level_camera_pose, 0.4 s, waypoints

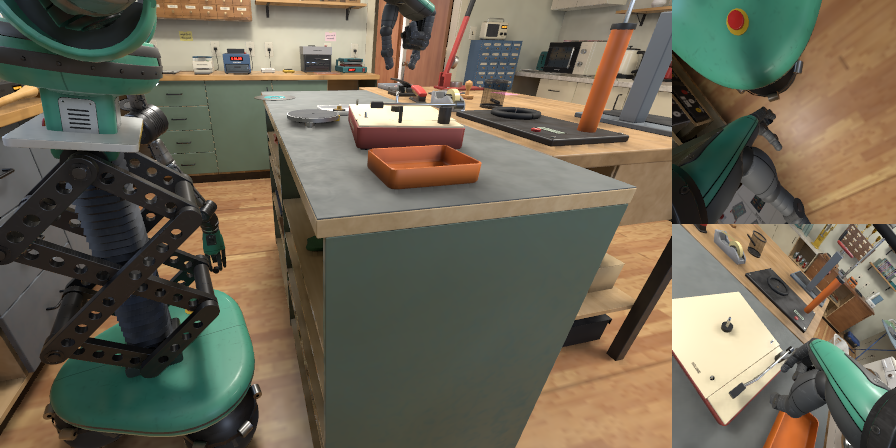R 127 22 719, -1 100 1, 91 1 41, 22, tips 15 21 125, 15 73 126, 7 44 74, -10 40 66, -21 39 59. L -486 721 1132, -22 65 73, -18 -76 63, 96, tips 17 37 107, 22 -129 107, 4 -74 125, -13 -131 104, -30 -124 85. Base. Camera 1057, 1 47 88, 100 -1 0
R532506430499600501591501541022t500500500i500500500m500500500r500500500l500500500 L378680533478565573482424563096t500500500i500500500m500500500r500500500l500500500 B500500500

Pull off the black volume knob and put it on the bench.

R532505430499600501591501541021l501500500 L373676548475559577487419557096m500499500r501500501l500499499
